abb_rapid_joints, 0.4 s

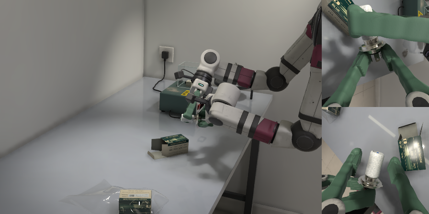R joints 28 -2 76 -145 86 -8, 479 22 154, 14 61 -78, 39 -76 -52, 48. L joints 0 -7 102 -146 71 -158, 428 7 147, 48 -61 -63, 22 -61 76, 20. Torso joints 828. Camera 76 1255 650, 35 -87 -34, -92 -38 3
T_ROB_R: MoveAbsJ [28.0,-2.4,75.7,-145.0,86.3,-8.3], vmax, fine, tool0;
T_ROB_R: g_MoveTo 47.8;
T_ROB_L: MoveAbsJ [0.1,-7.4,102.0,-146.1,71.2,-158.0], vmax, fine, tool0;
T_ROB_L: g_MoveTo 19.6;
Set_torso [827.8];

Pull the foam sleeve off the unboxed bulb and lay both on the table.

T_ROB_R: MoveAbsJ [28.0,-2.4,75.9,-145.0,86.4,-8.2], vmax, fine, tool0;
T_ROB_R: g_MoveTo 19.8;
T_ROB_L: g_MoveTo 0.3;
